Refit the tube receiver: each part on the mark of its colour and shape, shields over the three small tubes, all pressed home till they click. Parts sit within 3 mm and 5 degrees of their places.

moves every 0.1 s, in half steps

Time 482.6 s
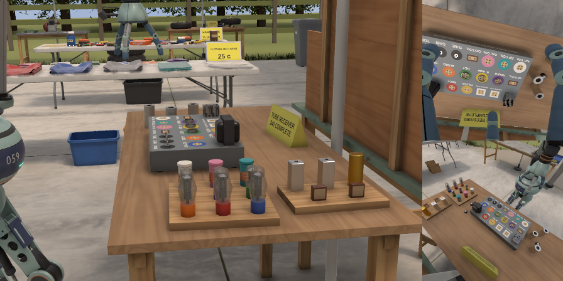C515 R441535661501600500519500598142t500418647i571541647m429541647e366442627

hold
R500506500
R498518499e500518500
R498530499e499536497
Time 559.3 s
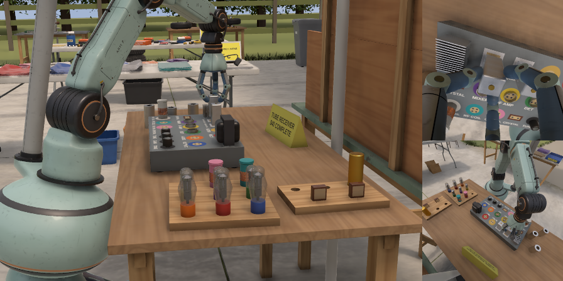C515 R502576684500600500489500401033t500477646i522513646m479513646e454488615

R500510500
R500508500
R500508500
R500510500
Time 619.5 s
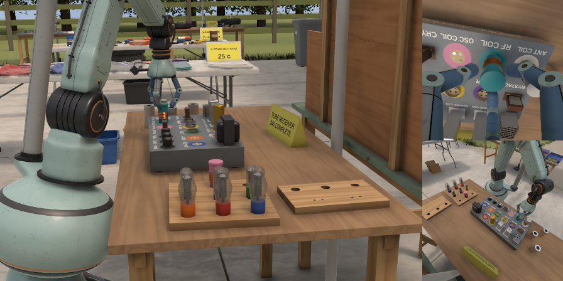C515 R459577680500600501523499597045t500470646i526515646m474515646e438477604

R514446488
R531452476t500497500i503502500m497502500
R555464459i503502500
R573476443
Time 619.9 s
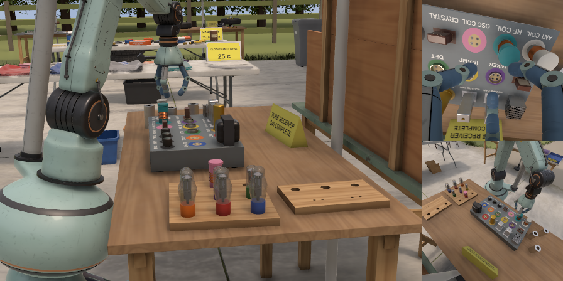C515 R468568673500600501523499597050t500467646i529517646m471517646e438475597

R579488431
R580494427
R574500425
R571502422
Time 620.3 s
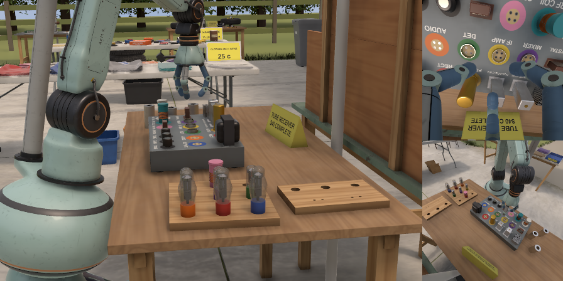C515 R484567657499600502523499597052t500467646i529517646m471517646e437473590

R567504416
R561504412
R556504411
R552504408
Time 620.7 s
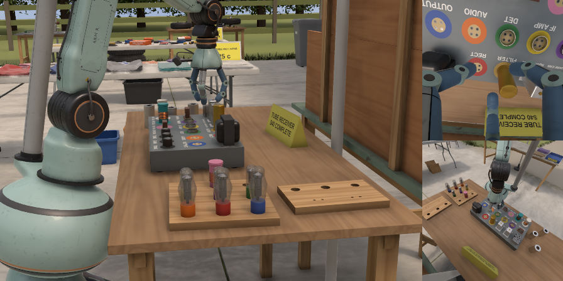C515 R498567637500600501523499597052t500467646i529517646m471517646e436472586

R548504402
R540506401
R532504399
R527504395
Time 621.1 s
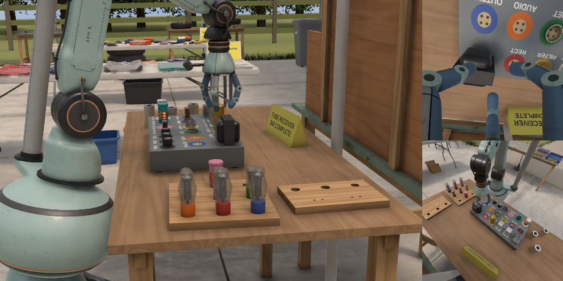C515 R506568615500600501523499597052t500467646i529517646m471517646e433471583

R521504395
R512504395
R507504393
R503506392
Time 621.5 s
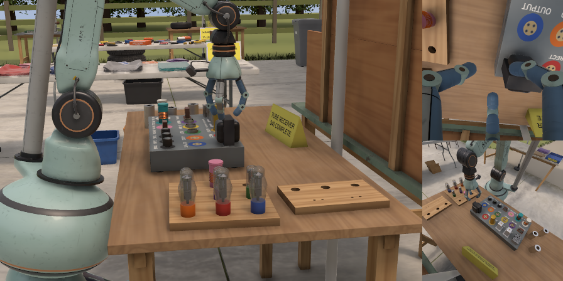C515 R508569592500600501523499597052t500467646i529517646m471517646e430470582

R498506394
R492508393
R485514395
R481522395
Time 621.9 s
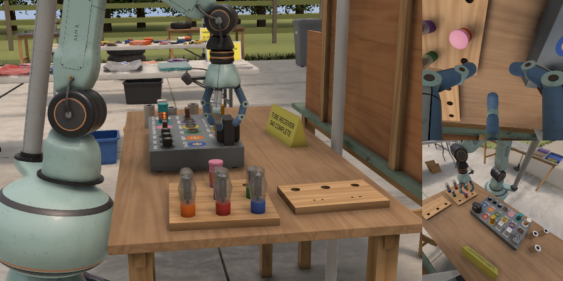C515 R506571569500600501523499597052t500467646i529517646m471517646e429470583

R480536405
R481548421
R487550448
R494546473500500500500
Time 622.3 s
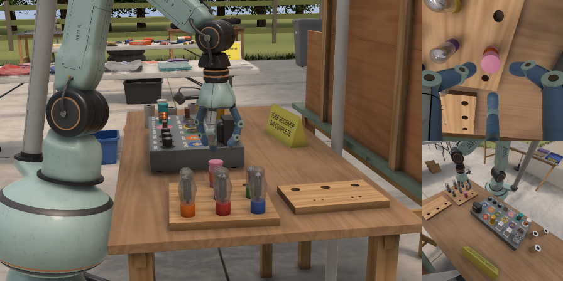C515 R503581554500600501523499597052t500467646i529517646m471517646e434471582

R499528491
R498510499
hold
hold
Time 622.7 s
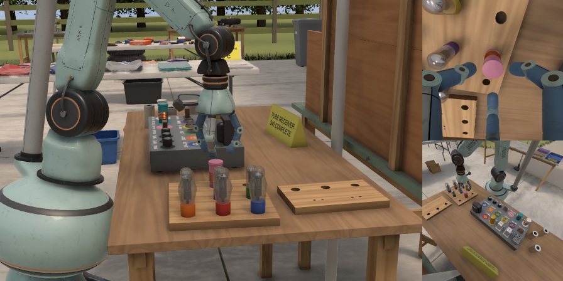C515 R502583554500600501523499597052t500467646i529517646m471517646e436471581

R500512500497500501500
R498526499t500504500i496498500m504498500
R498532499
R498532499
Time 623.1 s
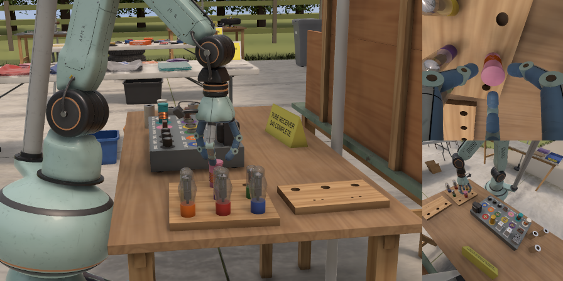C515 R502588554500600500523500597045t500470646i526515646m474516646e438472580

R500532500t500504500i496498500m503498500
R500528500t500502500
R500516500t500506498i492495497m508495497
Rt500501500i498498500m502498500
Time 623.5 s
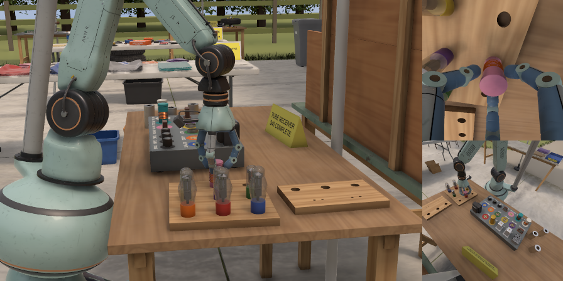C515 R502593554500600500523500597034t500474645i521512645m478513645e442473579

Rt500506498i493496497m508495497
Rt500499501i501500501m499500501
Rt500504499i495497498m505497498
Rt500507498i490494496m510495496
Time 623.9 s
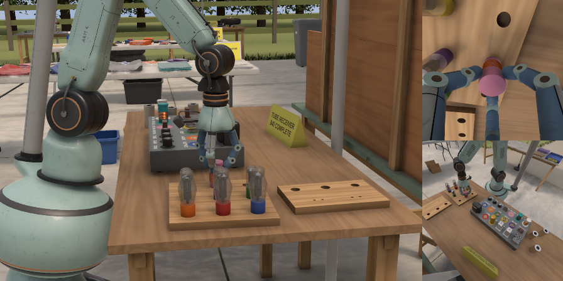C515 R502593554500600500523500597030t500476645i519511645m480511645e442473579

Rt500510496i487493494m513493494
hold
Rt500510496i487493494m513493494
hold
hold
